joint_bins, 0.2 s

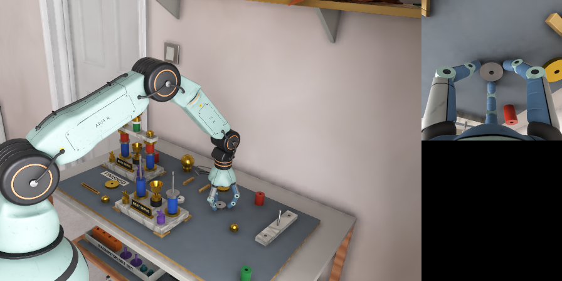R joints 13 51 79 2 43 -14, 563 -133 27, 0 0 -100, 100 -1 0, 47, tips 0 -31 146, 28 16 147, -28 16 147. Torso joints 278. Base. Camera -351 -727 754, 74 53 -41, 60 -80 6

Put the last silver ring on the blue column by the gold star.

128 128 128 128 128 128 49 128 131 128 126 127 128 129 127 128 128 128 128 128
